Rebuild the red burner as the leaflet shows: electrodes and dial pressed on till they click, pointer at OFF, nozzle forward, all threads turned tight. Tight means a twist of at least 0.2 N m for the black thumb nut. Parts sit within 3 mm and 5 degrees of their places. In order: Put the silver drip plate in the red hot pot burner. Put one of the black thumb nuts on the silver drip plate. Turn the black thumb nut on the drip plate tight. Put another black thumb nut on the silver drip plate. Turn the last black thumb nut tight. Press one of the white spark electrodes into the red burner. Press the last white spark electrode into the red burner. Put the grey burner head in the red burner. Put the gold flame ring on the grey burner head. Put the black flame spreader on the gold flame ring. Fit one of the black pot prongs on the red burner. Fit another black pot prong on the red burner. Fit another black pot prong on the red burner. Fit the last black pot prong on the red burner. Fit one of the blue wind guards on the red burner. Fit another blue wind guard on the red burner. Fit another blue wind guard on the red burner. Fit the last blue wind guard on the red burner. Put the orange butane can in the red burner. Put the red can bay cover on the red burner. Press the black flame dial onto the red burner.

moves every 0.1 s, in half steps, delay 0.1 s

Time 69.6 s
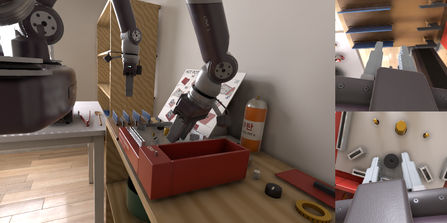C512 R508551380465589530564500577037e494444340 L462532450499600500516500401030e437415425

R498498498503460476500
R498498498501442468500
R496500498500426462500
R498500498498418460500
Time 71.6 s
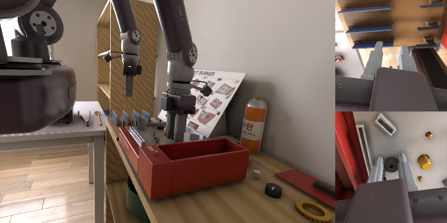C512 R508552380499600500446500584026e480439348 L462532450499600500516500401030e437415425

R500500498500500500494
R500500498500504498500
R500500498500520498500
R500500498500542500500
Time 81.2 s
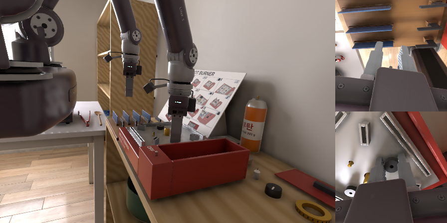C512 R508552380500600500482500402025e481439349 L462532450499600500516500401030e437415425

R496500498500612500500
R496500498500610500500
R496500500502610500500
R496500500502612500500
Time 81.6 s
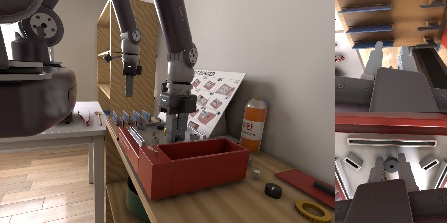C512 R508552380500600499414500449025e480439349 L462532450499600500516500401030e437415425

R496500500500612500500
R496500500500606500500
R498500500502584500500
R498500500502558500500
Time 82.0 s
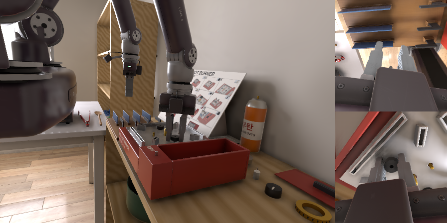C512 R508552380500600499404500527025e480439349 L462532450499600500516500401030e437415425

R498500500500530500500
R498500500500510500500
hold
hold
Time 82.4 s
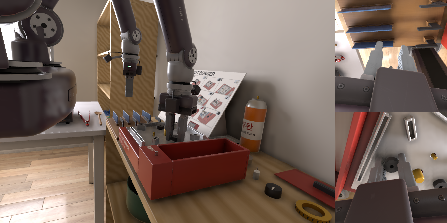C512 R508553380500600499411500546025e481439349 L462532450499600500516500401030e437415425

R498500500500500500510
R498500500500500500509
hold
R500498498502498500500
R500498498502488500500
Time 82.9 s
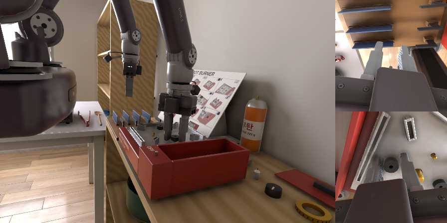C512 R508553380500600499411500546034e481439349 L462532450499600500516500401030e437415425

R498498498500468500500
R498498498500440500500
R500498498500412500500
R500498498500394500500
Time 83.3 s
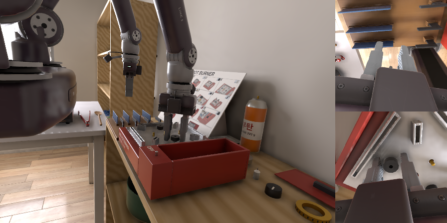C512 R508553380500600500403500522034e481439349 L462532450499600500516500401030e437415425

R498498498500388500500
R498498498500388500500
R498498498502390500500
R498500498502390500500e498506496 Le502500500
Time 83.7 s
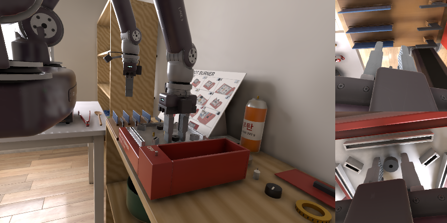C512 R508553380500600499418499443034e481439349 L462532450499600500516500401030e437415425

R500498498500388500500
R500498498500388500500
R498500498500388500500
R498500498500388500500
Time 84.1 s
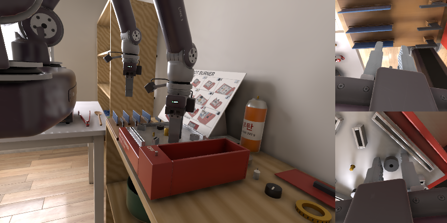C512 R508553380499600500488500401034e480439348 L462532450499600500516500401030e437415425

R500498498500388500500
R500498498500390500500
R498498498500390500500
R498498498500388500500
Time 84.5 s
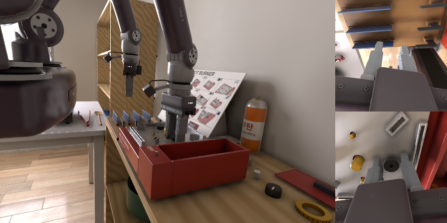C512 R508553380499600500567500426034e481439349 L462532450499600500516500401030e437415425

R500498498502388498500
R500498498502390498500
R498498498500390500500
R498498498500388500500
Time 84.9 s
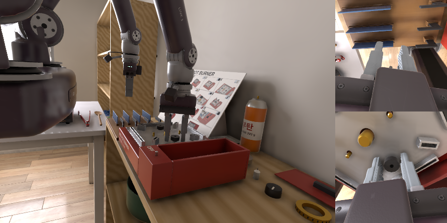C512 R508553380500600500600500502034e481439349 L462532450499600500516500401030e437415425

R500498498500388500500
R500498498500388498500
R498500498500388498500e496506496 Le502500500
R498500498500390500500
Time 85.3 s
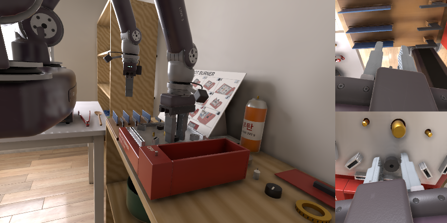C512 R508552380500600500564500577034e481439349 L462532450499600500516500401030e437415425

R498498498500390500500
R498498498500404500500
R500498498502428500500
R500498498502456500494
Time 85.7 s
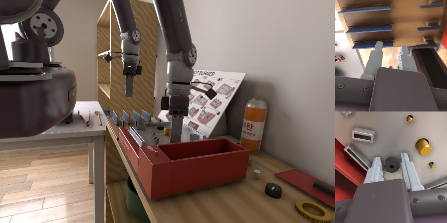C512 R508553380500600499489501599034e480440349 L462532450499600500516500401030e437415425

R498498498500482500500
R498498498500496500494
hold
R500500498500500500494
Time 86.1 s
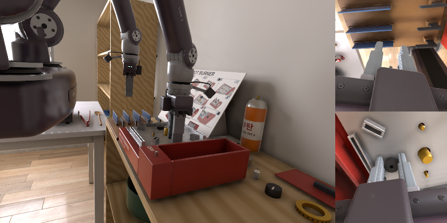C512 R508552380499600500469500595025e480439348 L462532450499600500516500401030e437415425

hold
R500500498500512500500
R500500498500532500500
R500500498500560500500
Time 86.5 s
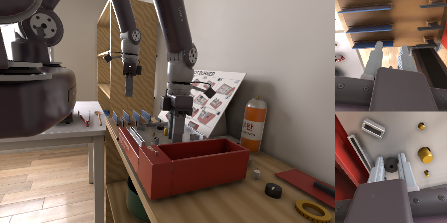C512 R508552380499600499472500596025e481440349 L462532450499600500516500401030e437415425

R500500498500588500500
R500500498500606500500
R500500498500612500500
R500500498500612500500
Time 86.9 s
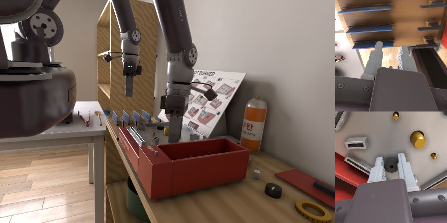C512 R508553380499600500533500594025e481439349 L462532451499600500516500401030e437415425

R500500496500610500500
R498500496500610500500
R498500496500612500500
R498500496500612500500
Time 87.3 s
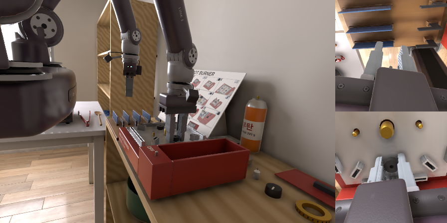C512 R508553380500600500593500538025e481439349 L462532451499600500516500401030e437415425

R498500496500612500500
R498500496500612500500e498506496 Le502500500
R496500496500610502500
R496500496500610502500
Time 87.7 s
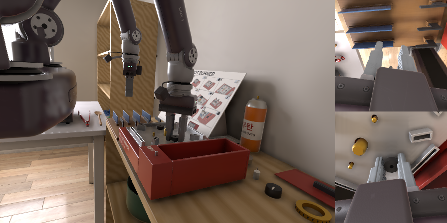C512 R508553380500600500589500454025e480439349 L462532450499600500516500401030e437415425

R496500496500612502500
R496500496500612502500
R496500496500612502500
R496500498500612502500
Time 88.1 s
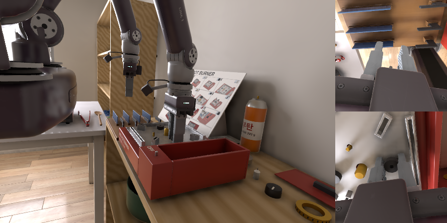C512 R508553380500600500525500403025e480439349 L462532450499600500516500401030e437415425

R494500498500612502500
R496500498500610500500
R496500498500610500500
R496500498500612502500
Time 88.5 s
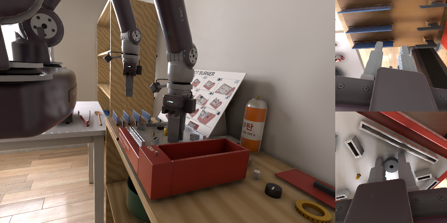C512 R508553380500600500443500418025e481439349 L462532450499600500516500401030e437415425

R496500500500612502500
R496500500500612500500
R496500500500612500500
R498500500500596500500
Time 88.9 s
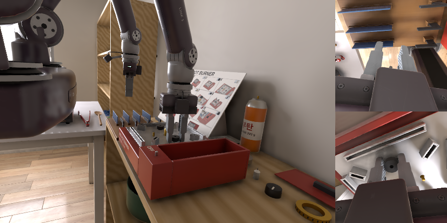C512 R508553380500600500401500489025e481439349 L462532450499600500516500401030e437415425

R498500500500572500500
R498500500500544500500
R498500500500518500500
hold
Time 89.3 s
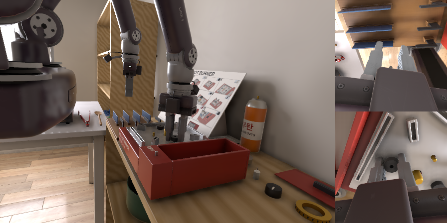C512 R508553380500600500410500544025e481439349 L462532450499600500516500401030e437415425

hold
R498500500500500500510e496506496 Le502500500
R498500500500500500509
hold
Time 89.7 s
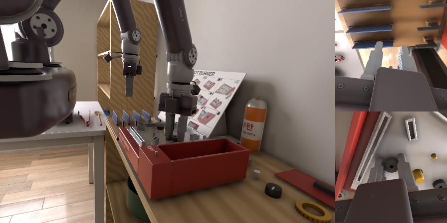C512 R508553380500600500411500546035e481439349 L462532450499600500516500401030e437415425

hold
R500498498502496500500
R500498498502478500500
R498498498500454500500
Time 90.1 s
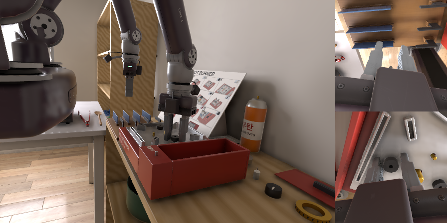C512 R508553380500600500410500545034e480440349 L462532450499600500516500401030e437415425

R498498498500426500500
R498498498500402500500
R500498498500390500500
R500498498500388500500
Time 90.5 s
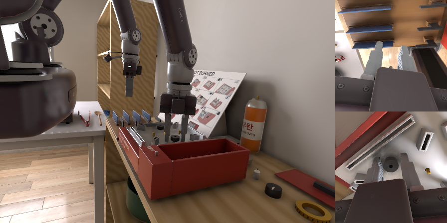C512 R508553380499600500400499493034e480440349 L462532450499600500516500401030e437415425

R500498498502390500500
R498498498502390500500
R498498498500388500500
R498500498500388500500
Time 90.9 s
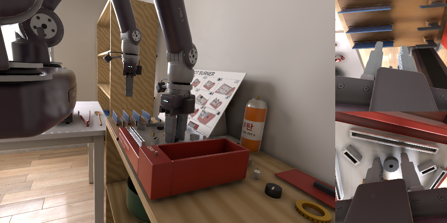C512 R508553380499600500440500420034e481439349 L462532450499600500516500401030e437415425

R500500498500388500500
R500498498500388500500
R498498498500390500500
R498498498502390500500
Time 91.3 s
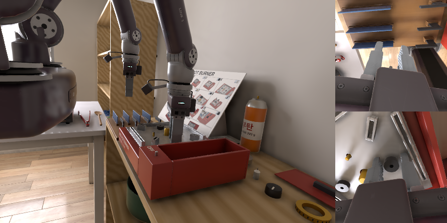C512 R508553380499600500521500402034e481439349 L462532450499600500516500401030e437415425

R498498498502388500500
R500498498500388498500
R500500498500388498500
R498500498500388500500
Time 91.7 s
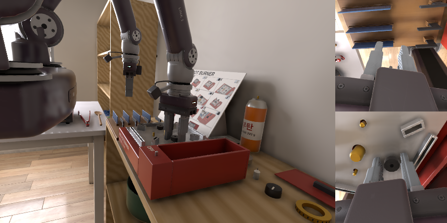C512 R508553380500600500587500451034e481439349 L462532450499600500516500401030e437415425

R498498498500390500500
R500498498500390500500
R500498498500388500500
R498498498500388498500
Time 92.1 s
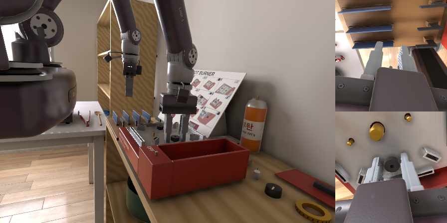C512 R508553380499600500594501534034e481439349 L462532450499600500516500401030e437415425

R498498498500388498500
R498498498500388500500
R498500498500390500500
R500500498502394500500
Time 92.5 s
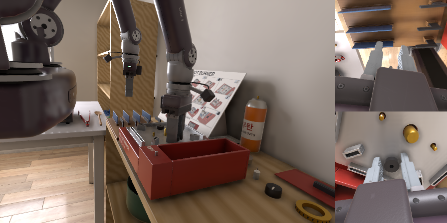C512 R508553380500600499536501593034e481439349 L462532450499600500516500401030e437415425

R500498498502416500500
R500498498500442500494
R498498498500470500500
hold
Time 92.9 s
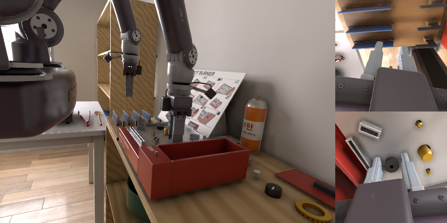C512 R508553380499600500473500596034e481439349 L462532450499600500516500401030e437415425

R500498498500500500494
hold
R500498498500500498494
hold
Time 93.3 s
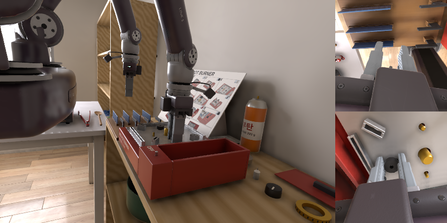C512 R508553380499600499469500595025e481439349 L462532450499600500516500401030e437415425

hold
R500498498500504500500
R500498498500522500500
R500498498500544500500
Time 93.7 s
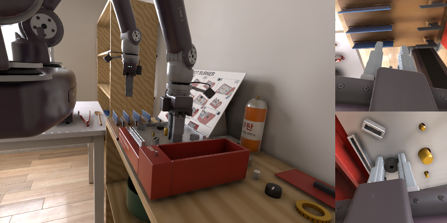C512 R508553380500600500470500595025e481439349 L462532450499600500516500401030e437415425

R500498498500574500500
R500498498500598500500
R500498498500610500500
R500498498500612500500
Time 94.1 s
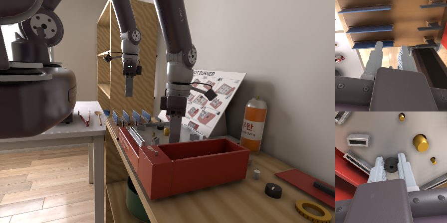C512 R508553380500600500522500598025e481439350 L462532451499600500516500401030e437415425

R500498496500612500500
R500498496500612500500
R498498496500612500500
R498498496500610500500
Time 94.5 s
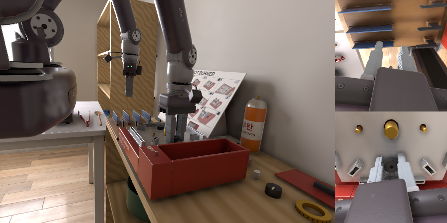C512 R508553380500600500588500547025e481439350 L462532451499600500516500401030e437415425

R498498496500610500500
R498498496500612500500
R496498496500612500500
R496498496500612500500
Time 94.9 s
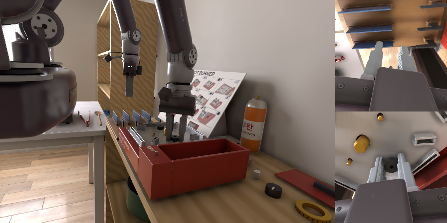C512 R508553380500600500594500465025e481439350 L462532450499600500516500401030e437415425

R496498496500612500500
R496498496500612500500
R496498496500612502500
R494498496500612502500
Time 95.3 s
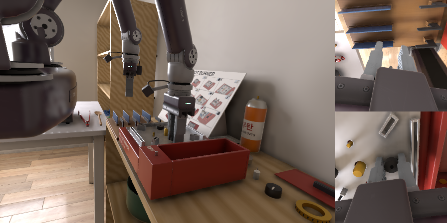C512 R508553380500600500535500406025e482438350 L462532450499600500516500401030e437415425

R494498498500610500500
R494498498500610500500
R494498498500612500500
R496498498502612500500
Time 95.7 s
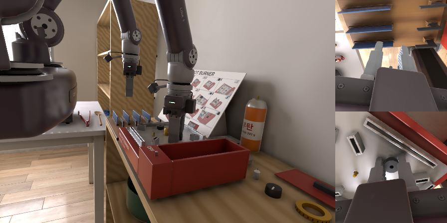C512 R508553380500600499452500412025e482438350 L462532450499600500516500401030e437415425

R496498500502612502500
R496498500500612500500
R496498500500610500500
R496498500500606500500
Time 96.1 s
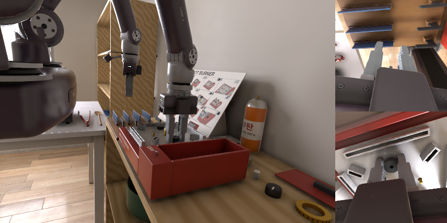C512 R508553380500600500402500479025e482438350 L462532450499600500516500401030e437415425

R498498500500586500500
R498498500502558500500
R498498500500530500500
R498498500500510500500
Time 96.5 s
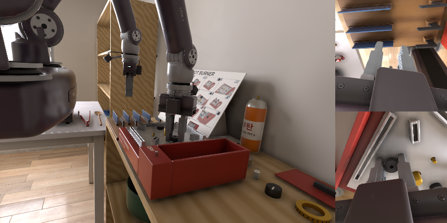C512 R508553380500600500409500541025e482438350 L462532450499600500516500401030e437415425

hold
hold
R498498500500500500510
R498498500500500500509
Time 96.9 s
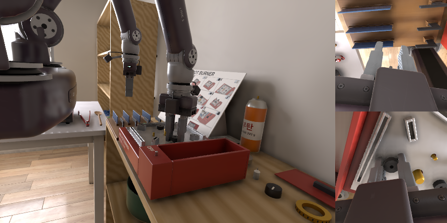C512 R508553380500600499411500546025e482438350 L462532450499600500516500401030e437415425

hold
hold
R500498498502488500500
R500498498502466500500
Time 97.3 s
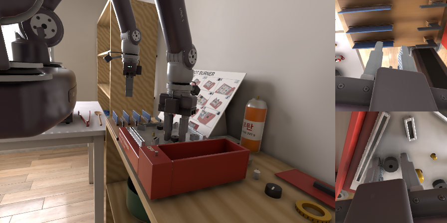C512 R508553380499600500411500545034e482438350 L462532450499600500516500401030e437415425

R498500498500438500500
R498500498500410500500
R500498498500394500500
R500498498500388500500
